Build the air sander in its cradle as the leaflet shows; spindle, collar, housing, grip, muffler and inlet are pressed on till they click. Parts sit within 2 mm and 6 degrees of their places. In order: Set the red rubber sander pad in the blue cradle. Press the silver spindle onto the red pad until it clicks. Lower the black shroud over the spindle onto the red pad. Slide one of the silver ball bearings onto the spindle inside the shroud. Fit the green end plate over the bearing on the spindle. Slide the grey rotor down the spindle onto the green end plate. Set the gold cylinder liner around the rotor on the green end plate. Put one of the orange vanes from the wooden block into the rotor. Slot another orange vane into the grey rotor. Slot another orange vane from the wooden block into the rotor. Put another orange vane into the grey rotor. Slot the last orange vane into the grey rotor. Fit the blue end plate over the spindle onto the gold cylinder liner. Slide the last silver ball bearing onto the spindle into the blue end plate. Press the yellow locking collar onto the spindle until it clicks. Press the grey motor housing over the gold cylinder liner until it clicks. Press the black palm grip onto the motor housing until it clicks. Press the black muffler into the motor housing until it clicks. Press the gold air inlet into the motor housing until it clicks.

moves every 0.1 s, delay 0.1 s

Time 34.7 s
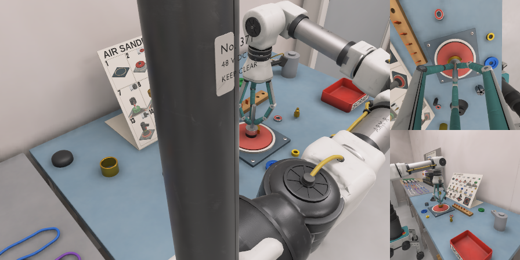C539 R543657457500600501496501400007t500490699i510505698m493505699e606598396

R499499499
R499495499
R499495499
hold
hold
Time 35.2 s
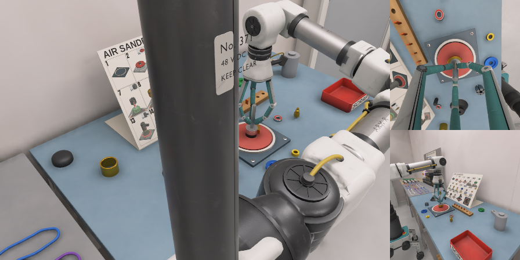C539 R543657458500600500496500400007t500490699i510506699m492505699e606598396

hold
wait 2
R500498498t500507497i490494496m509494496
R500499498t500502499i497498499m503498499
R500500498t500499500i501500500m499500500
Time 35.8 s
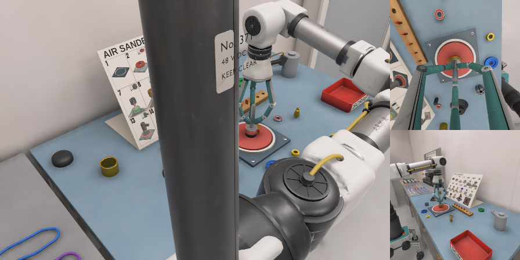C539 R543657458500600500496500400008t500490699i510505699m492505699e606598396

Rt500499500i501501500m499501500
Rt500498500i501501500m498501500
Ri501501500
hold
Rm498501500
Rt500499500m498501500
hold
R500497498
R500488498
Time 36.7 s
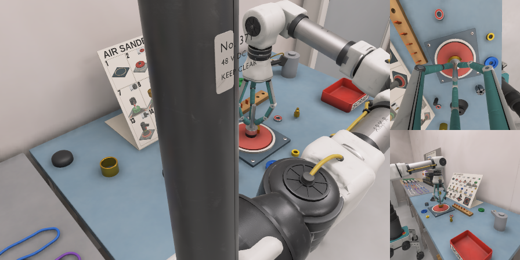C539 R543657458500600500496500400015t500486699i512507699m488507700e606598396

R500477498t500499501
R499464499
R499456499
R499456498
